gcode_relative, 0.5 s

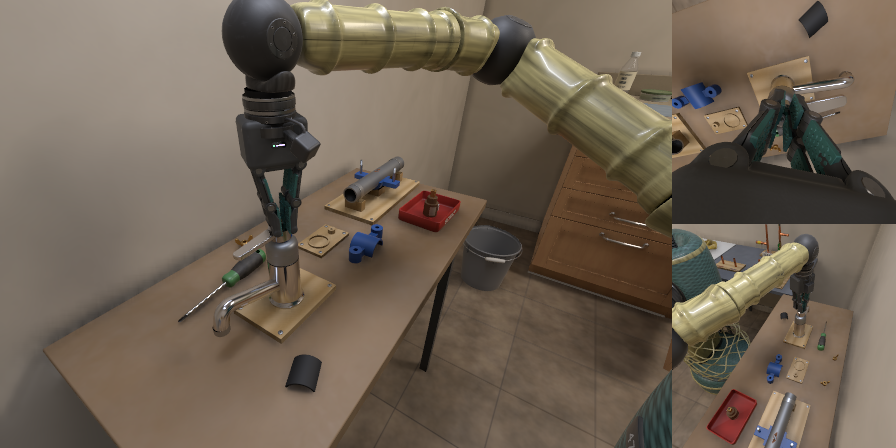R 657 4 960, 1 0 -100, 51 86 0, 10. Camera 351 297 1199, 49 -70 -52, -82 -58 0

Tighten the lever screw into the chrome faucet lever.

G91 G1 X9.7 Y4.6 Z-0.2 A0.5 B-0.4 C-58.1 S0.0
